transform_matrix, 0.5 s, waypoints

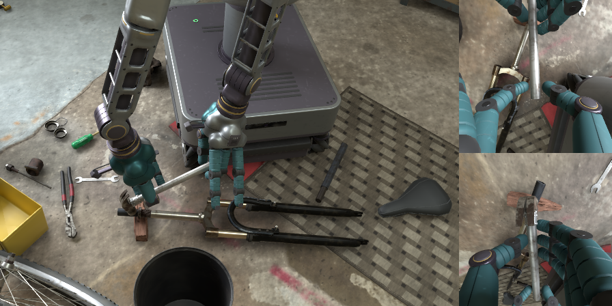R 460 -392 149, -6 23 -97, -98 -17 2, 16, tips 0 -31 232, 37 12 235, 0 14 235, -37 16 234. L 427 -213 195, 5 -25 -97, -98 -17 0, 29, tips 0 30 231, 37 -161 210, 0 -28 234, -37 -164 207. Camera 1372 -420 1402, -62 18 -76, 20 98 7
right matrix: 0.164 -0.985 -0.062 0.460 -0.958 -0.173 0.226 -0.392 -0.234 0.022 -0.972 0.149; gripper: 0.016; thumb: 0.000 -0.031 0.232; index: 0.037 0.012 0.235; middle: 0.000 0.014 0.235; ring: -0.037 0.016 0.234
left matrix: 0.169 -0.985 0.045 0.427 -0.951 -0.175 -0.255 -0.213 0.259 0.000 -0.966 0.195; gripper: 0.029; thumb: 0.000 0.030 0.231; index: 0.037 -0.161 0.210; middle: 0.000 -0.028 0.234; ring: -0.037 -0.164 0.207

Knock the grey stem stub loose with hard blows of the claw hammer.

right matrix: 0.164 -0.985 -0.060 0.460 -0.958 -0.174 0.227 -0.393 -0.234 0.020 -0.972 0.150; gripper: 0.001; thumb: 0.000 -0.012 0.225; index: 0.037 0.000 0.230; middle: 0.000 0.004 0.231; ring: -0.037 0.007 0.231
left matrix: 0.168 -0.985 0.045 0.427 -0.951 -0.174 -0.255 -0.214 0.259 0.000 -0.966 0.197; gripper: 0.004; thumb: 0.000 0.023 0.231; index: 0.037 -0.163 0.207; middle: 0.000 -0.018 0.233
